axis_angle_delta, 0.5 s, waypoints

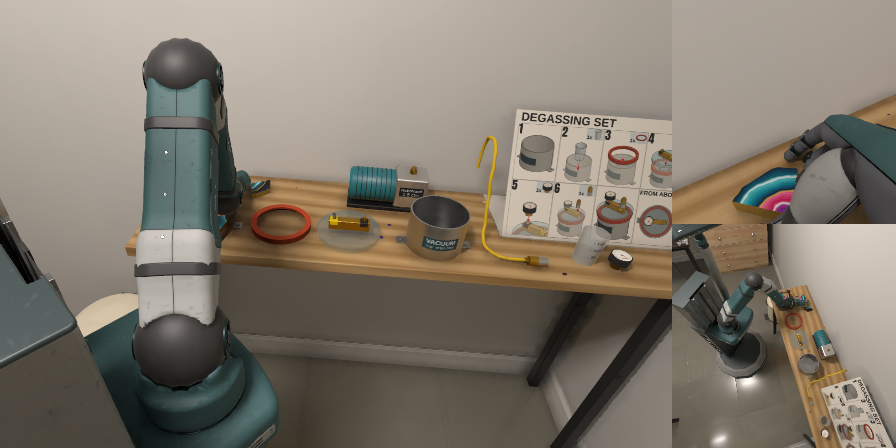R 435 490 13, -2 84 -55, 100 2 0, 56, tips 15 -1 124, 16 95 125, 7 43 74. Camera -74 -358 610, 61 53 -59, 69 -73 6

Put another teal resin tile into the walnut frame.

position: 0.0 0.0 1.7; rotation: -0.91 0.02 0.41 2.5; gripper: 5.5; thumb: 0.0 0.0 0.0; index: 0.0 -0.1 0.0; middle: 0.0 0.0 0.0
